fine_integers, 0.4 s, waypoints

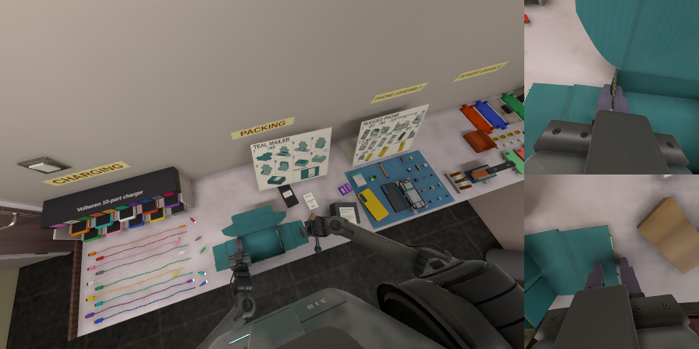R 184 -253 867, 1 9 -100, -7 -99 -9, 30. L 250 94 892, 80 -10 -59, -12 -99 1, 6. Base. Head -20 69. Camera 213 -19 1848, 34 -12 -93, -34 -94 0
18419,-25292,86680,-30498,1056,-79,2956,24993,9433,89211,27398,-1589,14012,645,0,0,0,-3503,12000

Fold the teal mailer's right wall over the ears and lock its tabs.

18358,-24861,86210,-30520,1050,-83,2956,24892,9472,88306,27343,-1604,14159,31,-2,6,1,-3509,11999
